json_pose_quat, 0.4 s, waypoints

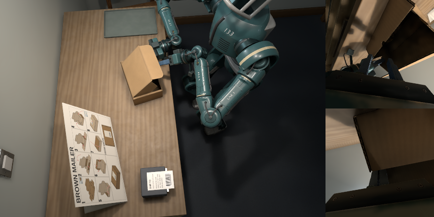R 496 -124 959, 100 2 -6, -2 100 -1, 2. L 394 -16 987, 66 -42 -62, 75 28 60, 43. Base. Camera 647 688 2083, -13 -39 -91, -94 33 0
{"right": {"position": [0.496, -0.124, 0.959], "rotation": [0.685, -0.012, 0.728, 0.002], "gripper": 0.002}, "left": {"position": [0.394, -0.016, 0.987], "rotation": [0.431, 0.596, 0.675, 0.067], "gripper": 0.043}, "base": [0.000, 0.000, 0.000]}

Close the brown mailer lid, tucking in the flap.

{"right": {"position": [0.497, -0.125, 0.959], "rotation": [0.685, -0.010, 0.729, 0.003], "gripper": 0.000}, "left": {"position": [0.418, -0.018, 1.064], "rotation": [0.426, 0.689, 0.577, 0.104], "gripper": 0.050}}
